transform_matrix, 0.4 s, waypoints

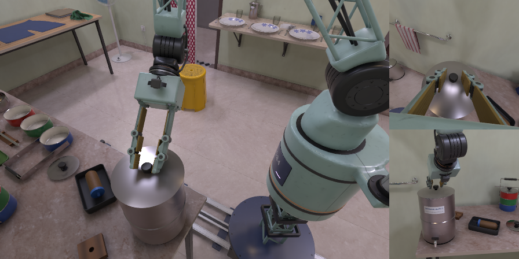R 586 116 331, 18 77 -62, 97 -24 0, 50. Camera 457 473 799, -1 -72 -69, -100 1 0
matrix: 0.148 0.972 0.184 0.586 0.598 -0.237 0.765 0.116 0.787 -0.003 -0.617 0.331; gripper: 0.050

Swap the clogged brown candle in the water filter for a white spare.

matrix: 0.146 0.972 0.184 0.577 0.596 -0.235 0.768 0.080 0.789 -0.002 -0.614 0.396; gripper: 0.104
